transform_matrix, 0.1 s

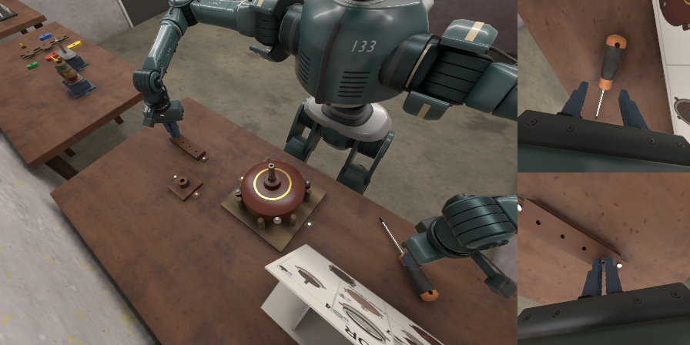R 371 -422 37, 0 0 -100, 71 -70 0, 8. L 300 362 76, -10 6 -99, 81 -58 -12, 50. Base. Camera 604 220 623, -39 -41 -82, -64 77 -8
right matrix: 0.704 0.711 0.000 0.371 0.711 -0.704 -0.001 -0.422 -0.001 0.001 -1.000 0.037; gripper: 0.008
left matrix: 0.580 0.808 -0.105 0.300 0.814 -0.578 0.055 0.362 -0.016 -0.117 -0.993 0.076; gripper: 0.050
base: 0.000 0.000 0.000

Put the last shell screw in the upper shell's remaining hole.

right matrix: 0.704 0.710 0.001 0.368 0.710 -0.704 -0.001 -0.408 0.000 0.001 -1.000 0.058; gripper: 0.000
